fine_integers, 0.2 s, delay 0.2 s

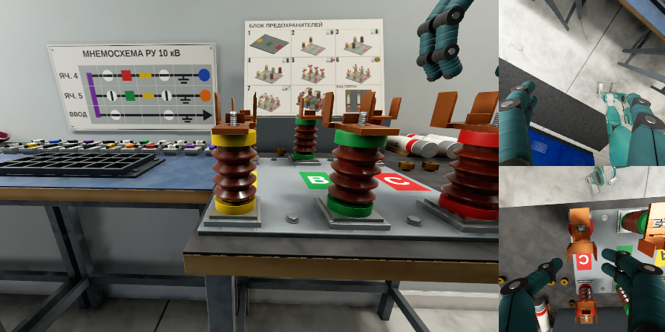R 286 -405 191, -2 0 -100, 50 87 -1, 55, tips 0 -36 145, 12 36 147, -12 36 146. L 478 406 298, -1 0 -100, 0 -100 0, 126, tips 0 75 145, 12 -74 147, -12 -74 147. Base. Camera 180 -43 143, 85 -44 -29, -46 -89 0
28582,-40480,19053,-8060,-30180,65,5537,0,-3635,14534,1152,3599,14659,-1151,3625,14648,47781,40557,29825,-31388,-12,98,12610,0,7513,14545,1151,-7404,14655,-1152,-7404,14655,0,0,0

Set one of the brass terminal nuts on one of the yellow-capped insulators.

28512,-40441,20966,-8070,-30155,78,5719,0,-3776,14530,1152,3615,14662,-1152,3639,14651,47765,40565,29829,-31389,-11,96,12610,0,7514,14545,1152,-7404,14656,-1151,-7404,14655,0,2,1
